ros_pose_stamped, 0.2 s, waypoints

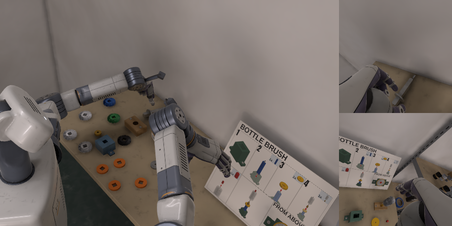R 518 59 1214, 0 0 -100, 100 0 0, 96, tips 15 -12 123, 21 106 124, 4 106 125, -13 107 122, -28 104 102. L 440 704 947, 28 -2 -96, -10 -99 -1, 17, tips 15 -24 125, 15 -69 125, 6 -44 74, -10 -40 66, -22 -39 60. Base. Camera 299 -742 2116, 11 75 -65, 99 -12 3
right_pose: {position: {x: 0.5176, y: 0.0586, z: 1.2137}, orientation: {x: 0.707, y: 0.707, z: 0.000, w: 0.000}}
right_gripper: {position: 0.0960}
right_thumb: {thumb_x: 0.0150, thumb_y: -0.0120, thumb_z: 0.1231}
right_index: {index_x: 0.0211, index_y: 0.1056, index_z: 0.1242}
right_middle: {middle_x: 0.0040, middle_y: 0.1063, middle_z: 0.1253}
right_ring: {ring_x: -0.0125, ring_y: 0.1067, ring_z: 0.1216}
right_little: {little_x: -0.0281, little_y: 0.1044, little_z: 0.1022}
left_pose: {position: {x: 0.4400, y: 0.7038, z: 0.9466}, orientation: {x: 0.988, y: -0.052, z: 0.144, w: 0.003}}
left_gripper: {position: 0.0172}
left_thumb: {thumb_x: 0.0146, thumb_y: -0.0242, thumb_z: 0.1246}
left_index: {index_x: 0.0151, index_y: -0.0692, index_z: 0.1251}
left_middle: {middle_x: 0.0065, middle_y: -0.0436, middle_z: 0.0739}
left_ring: {ring_x: -0.0099, ring_y: -0.0401, ring_z: 0.0658}
left_little: {little_x: -0.0216, little_y: -0.0389, little_z: 0.0598}
base: {forward: 0.0000, left: 0.0000, turn_left: 0.000}

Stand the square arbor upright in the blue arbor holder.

right_pose: {position: {x: 0.5171, y: 0.0592, z: 1.2139}, orientation: {x: 0.707, y: 0.707, z: 0.000, w: -0.001}}
left_pose: {position: {x: 0.4535, y: 0.7323, z: 0.9266}, orientation: {x: 0.987, y: 0.032, z: 0.157, w: 0.003}}
left_gripper: {position: 0.0170}
left_thumb: {thumb_x: 0.0147, thumb_y: -0.0239, thumb_z: 0.1246}
left_index: {index_x: 0.0153, index_y: -0.0688, index_z: 0.1259}
left_middle: {middle_x: 0.0064, middle_y: -0.0436, middle_z: 0.0740}
left_ring: {ring_x: -0.0099, ring_y: -0.0401, ring_z: 0.0659}
left_little: {little_x: -0.0214, little_y: -0.0389, little_z: 0.0599}
base: {forward: -0.0001, left: 0.0000, turn_left: 0.000}
